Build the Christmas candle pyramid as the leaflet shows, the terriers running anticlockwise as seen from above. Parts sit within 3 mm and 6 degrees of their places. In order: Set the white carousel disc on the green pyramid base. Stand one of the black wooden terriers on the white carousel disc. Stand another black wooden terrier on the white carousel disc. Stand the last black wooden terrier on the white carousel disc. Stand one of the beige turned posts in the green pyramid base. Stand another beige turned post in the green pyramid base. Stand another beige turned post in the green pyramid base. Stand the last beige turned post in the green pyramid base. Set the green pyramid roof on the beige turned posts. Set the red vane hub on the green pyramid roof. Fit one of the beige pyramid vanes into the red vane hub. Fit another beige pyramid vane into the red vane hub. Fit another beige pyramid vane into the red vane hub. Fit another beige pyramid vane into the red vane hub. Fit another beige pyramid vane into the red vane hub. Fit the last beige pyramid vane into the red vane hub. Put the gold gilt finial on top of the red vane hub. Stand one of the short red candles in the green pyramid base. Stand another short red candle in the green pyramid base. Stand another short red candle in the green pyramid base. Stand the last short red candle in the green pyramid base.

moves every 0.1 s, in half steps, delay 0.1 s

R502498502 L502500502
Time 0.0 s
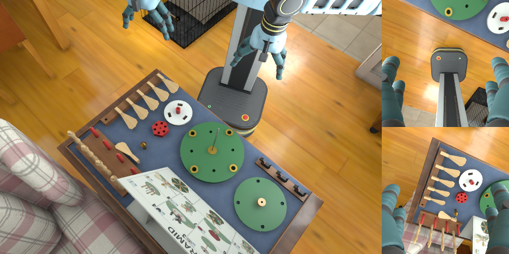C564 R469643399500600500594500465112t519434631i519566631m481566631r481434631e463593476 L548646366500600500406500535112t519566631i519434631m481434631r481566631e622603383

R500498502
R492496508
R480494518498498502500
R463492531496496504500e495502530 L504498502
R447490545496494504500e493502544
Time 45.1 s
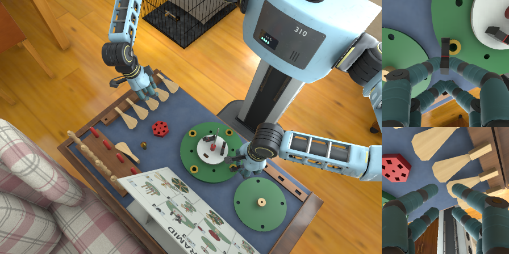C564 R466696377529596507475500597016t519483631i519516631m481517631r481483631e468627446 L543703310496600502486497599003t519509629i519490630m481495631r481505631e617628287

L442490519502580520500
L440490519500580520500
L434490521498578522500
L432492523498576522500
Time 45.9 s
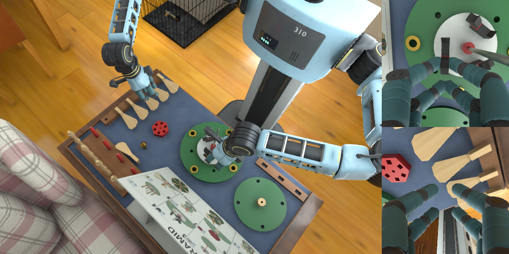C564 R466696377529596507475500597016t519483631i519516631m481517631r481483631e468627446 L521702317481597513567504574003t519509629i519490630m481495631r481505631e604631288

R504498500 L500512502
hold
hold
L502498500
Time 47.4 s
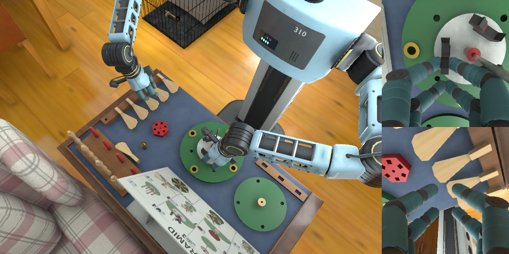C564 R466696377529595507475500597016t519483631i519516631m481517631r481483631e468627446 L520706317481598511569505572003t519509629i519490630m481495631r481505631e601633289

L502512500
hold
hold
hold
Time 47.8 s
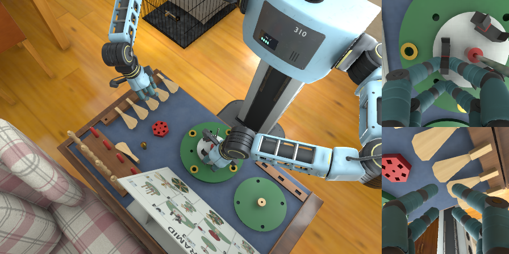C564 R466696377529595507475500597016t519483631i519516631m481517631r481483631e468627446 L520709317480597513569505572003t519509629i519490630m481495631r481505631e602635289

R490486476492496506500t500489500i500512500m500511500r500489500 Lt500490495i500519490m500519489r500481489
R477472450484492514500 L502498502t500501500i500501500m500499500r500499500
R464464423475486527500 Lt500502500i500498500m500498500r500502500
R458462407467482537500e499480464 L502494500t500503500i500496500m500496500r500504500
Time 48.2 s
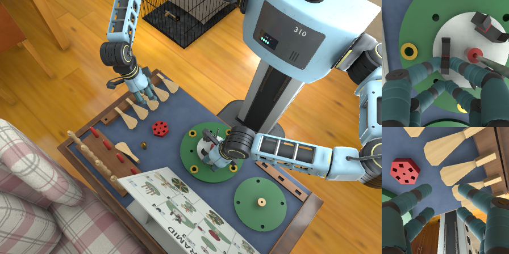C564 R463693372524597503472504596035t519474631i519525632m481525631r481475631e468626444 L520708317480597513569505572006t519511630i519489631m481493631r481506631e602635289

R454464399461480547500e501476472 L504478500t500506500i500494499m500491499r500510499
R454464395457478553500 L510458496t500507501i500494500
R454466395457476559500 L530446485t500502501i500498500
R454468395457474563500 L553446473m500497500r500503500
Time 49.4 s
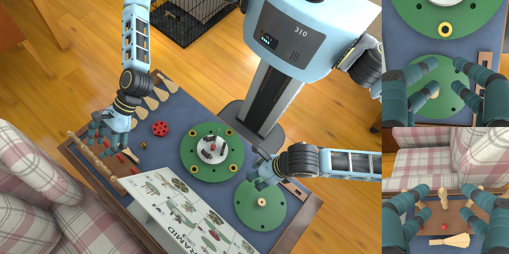C564 R435678315446563444429502570039t519472631i519528632m481528631r481472631e469623422 L554697299479597513569506572017t519517631i519483631m481484631r481516631e639631289

R484526476 L613500444
R492514492 L611500446
R498504502 L603502450
L585502458
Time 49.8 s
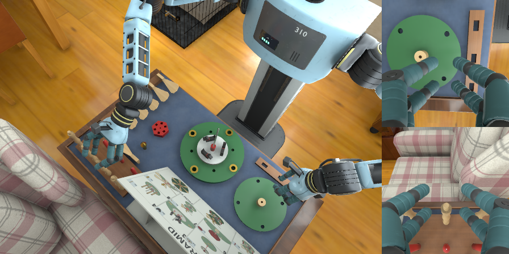C564 R432682310443558441428500569039t519472631i519528632m481528631r481472631e471627416 L573697289479597513569506572017t519517631i519483631m481484631r481516631e658633297

L555502473
hold
hold
hold
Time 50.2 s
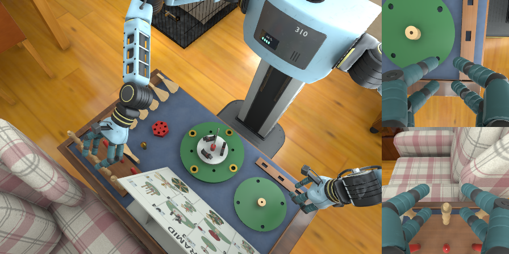C564 R432682310443558441428500569039t519472631i519528632m481528631r481472631e471628416 L583698285479597513569505572017t519517631i519483631m481484631r481516631e666635303

hold
L502498504
hold
hold
R498498504
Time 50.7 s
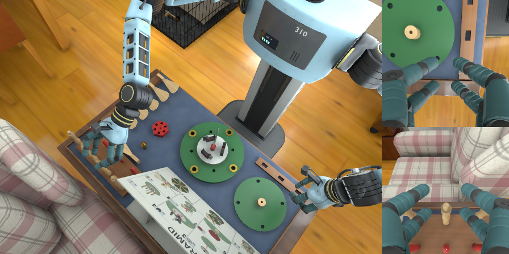C564 R432682310443558441428500569039t519472631i519528632m481528631r481472631e471628416 L583698285479597513569505572017t519517631i519483631m481484631r481516631e666635303

hold
hold
hold
hold
R496512498t500505500i500494500m500494500r500505500
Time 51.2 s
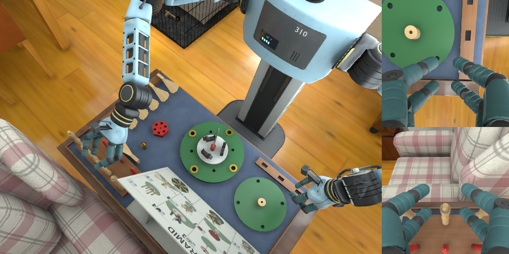C564 R432682310443558441428500569039t519472631i519528632m481528631r481472631e471628416 L583698285480597513569505572017t519517631i519483631m481484631r481516631e666635303

R492526492
R490530490t500505500i500494500m500494500r500505500
R492526492t500505500i500494500m500494500r500505500
R494514498t500505500i500494500m500494500r500505500
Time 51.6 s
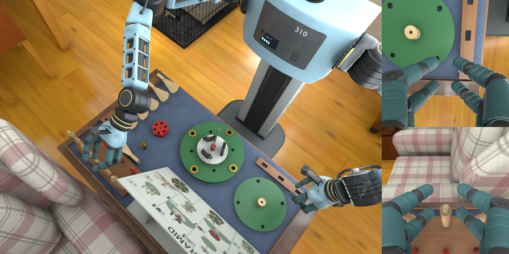C564 R430686309443558441428500570028t519478631i519522632m481522631r481477631e471630414 L583698285480597513569505572017t519517631i519483631m481484631r481516631e666635303

Rt500505500i500494500m500494500r500505500
Rt500505500i500494500m500494500r500505500
Rt500505500i500494500m500494500r500505500
Rt500505500i500494500m500494500r500505500
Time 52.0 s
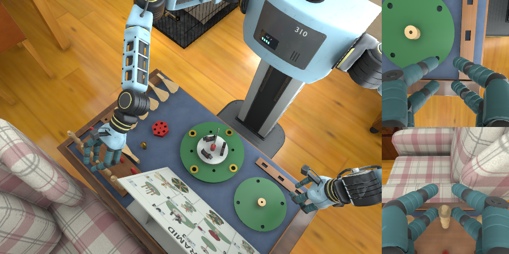C564 R430687308443558441428500569014t519484631i519515632m481515631r481483631e472631413 L583697285480597513569505572017t519517631i519483631m481484631r481516631e666635303

Rt500505500i500494500m500500499r500501500
Rt500505500i500494499m500500499r500500499
Rt500505500i500494499
Rt500505500i500495500
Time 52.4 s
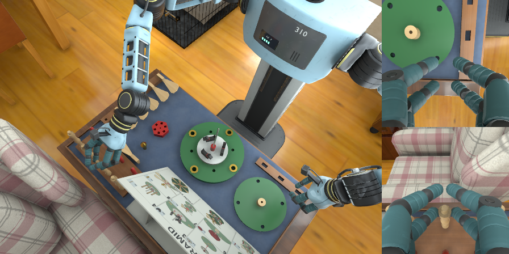C564 R430687308443558441428500569001t519491631i519508631m481515631r481483632e472631413 L583698285480597513569505572017t519517631i519483631m481484631r481516631e666635303

Rt500501499i500499499m500497499r500503499
Rt500506497i500491495m500488496r500512496
Rt500502498i500496497m500494498r500506498
Rt500503498i500494497m500492497r500508497
Rt500501499i500497498m500495498r500505498
Ri500497499
Rr500505499
hold
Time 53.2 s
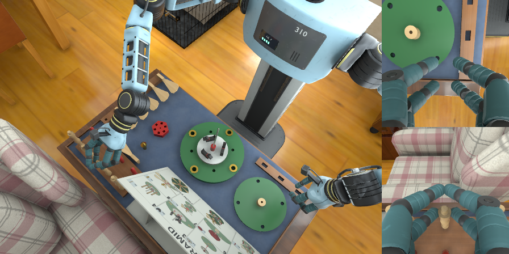C564 R430687308443558441428500569000t519492630i519506630m481514631r481484631e472631413 L583698285480597513569505572017t519517631i519483631m481484631r481516631e666635303

hold
hold
hold
hold
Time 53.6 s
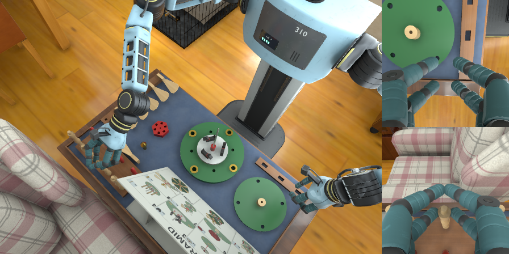C564 R430687308443558441428500569000t519492630i519506630m481514631r481483631e472631413 L583698285480597513569505572017t519517631i519483631m481484631r481516631e666635303

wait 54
R500494502e502494496
R500488502e502490498
R502480502e502486498
R502476504
R508458506
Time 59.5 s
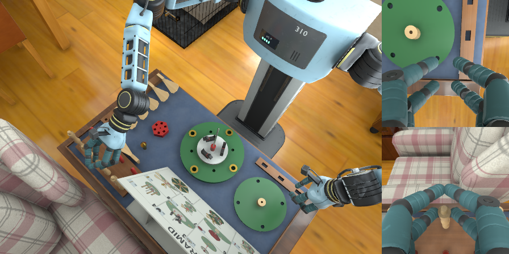C564 R430686308443557441428500569000t519492630i519506630m481514631r481483631e472629413 L583698285480597513569505572017t519517631i519483631m481484631r481516631e666634303

R518442510
R544428521500498500500
R569426533500496500500
R589424538500494500500
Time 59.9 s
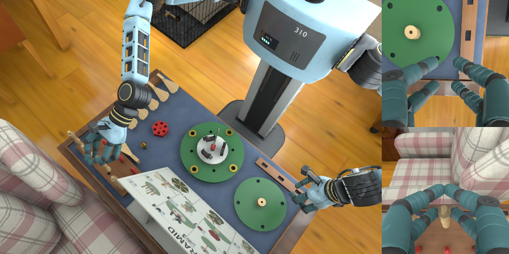C564 R433677309443557441428500569000t519492630i519506630m481514631r481483631e471625416 L583698285480597513569505572017t519517631i519483631m481484631r481516631e666635303

R595426540e497458548
R597428542500494498500e501458540
R599430542500494498500e505456536
R599430542500494498500
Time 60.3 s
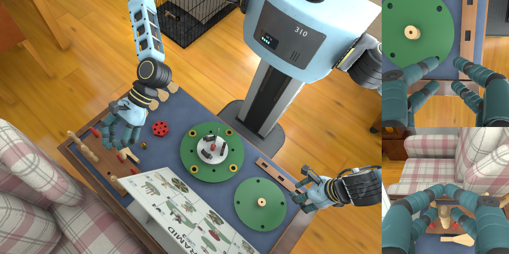C564 R449664316445557439426500567000t519492630i519506630m481514631r481483631e470617425 L583697285479597513569505572017t519517631i519483631m481484631r481516631e666635303

R599428542500494500500
R599428542500494500500
R597428544500492500500
R597430544500492498500
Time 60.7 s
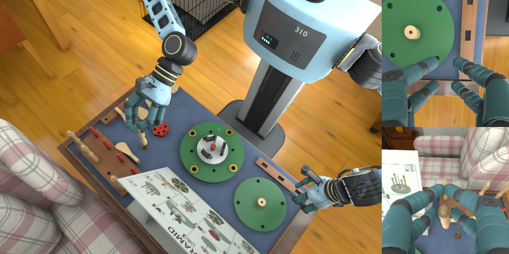C564 R466651323447557437423500564000t519492630i519506630m481514631r481483631e471610431 L583698285480597513569505572017t519517631i519483631m481484631r481516631e666635303

R597430542502492498500e516458516
R599430542502494498500e520454510
R601430540500494500500e522454506
R605438540500492500500e524456498
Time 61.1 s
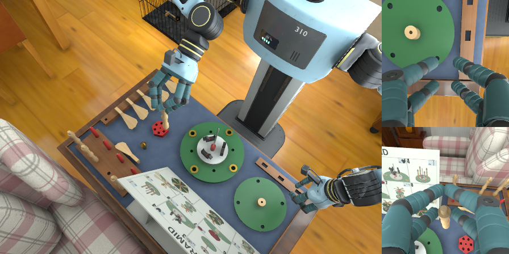C564 R483639331451557434420501560000t519492630i519506630m481514631r481483631e474604434 L583697285480597513569505572017t519517631i519483631m481484631r481516631e666635303

R609452536500492500500e526456487
R610488524500492498500e527460467
R608526512500492498500
R598562496502492498500
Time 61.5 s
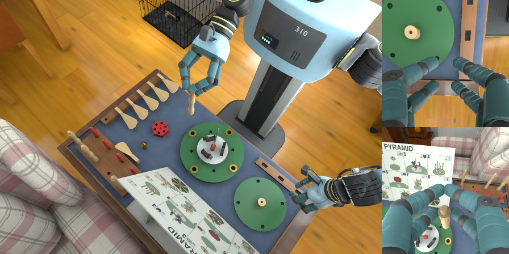C564 R502631337453557432418501557000t519492630i519506630m481514631r481483631e478596432 L583697285480597513569505572017t519517631i519483631m481484631r481516631e666634303

R586584486
R574598481500494498500
R570602479500492498500
R568604481500492498500
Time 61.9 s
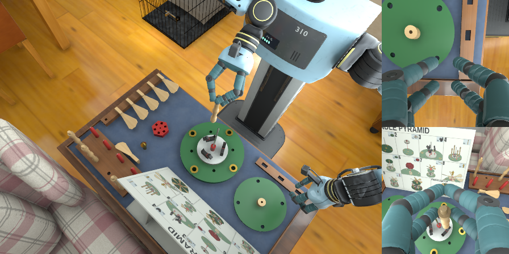C564 R518644335456558431416501554000t519492630i519506630m481514631r481483631e483594418 L583698285480597513569505572017t519517631i519483631m481484631r481516631e665634303

R568604481500492500500
R568604481e550534397
R566602481500494500500e554540405
R554594485e546540421
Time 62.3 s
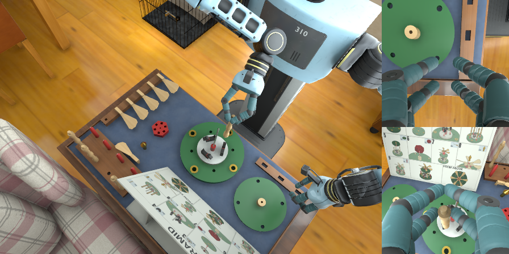C564 R530663330459558429414501551000t519492630i519506630m481514631r481483631e490599399 L583698285480597513569505572017t519517631i519483631m481484631r481516631e665634303

R540584491500496498500
R520560498
R508536502
hold
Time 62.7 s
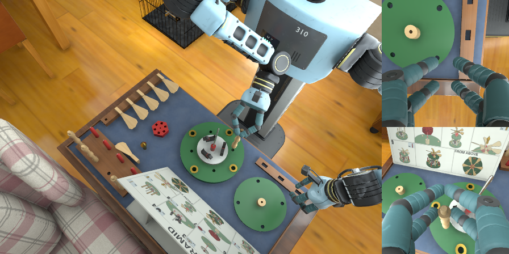C564 R538678328461558428413501549000t519492630i519506630m481514631r481483631e498606387 L583698284480597513569505572017t519517631i519483631m481484631r481516631e665635303

R500504502
R500500502
hold
hold
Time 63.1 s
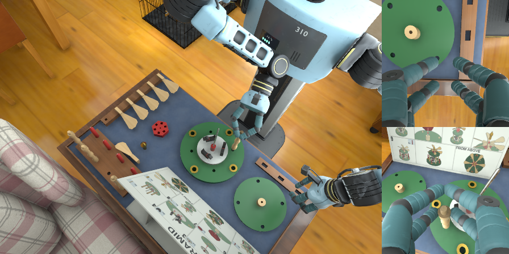C564 R538680328461558428413501549000t519492630i519506630m481514631r481483631e498607386 L583698285479597513569505572017t519517631i519483631m481484631r481516631e665635303

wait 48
R500502502
R500506502
R500508502
R500510502
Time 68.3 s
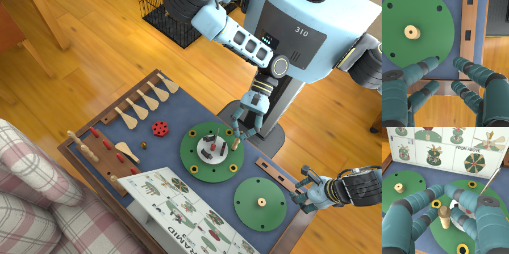C564 R538680327461558428413501549000t519492630i519506630m481514631r481483631e498608386 L583698285480597513569505572017t519517631i519483631m481484631r481516631e666635303

R500510504
R500510504
R500512504
R500514502
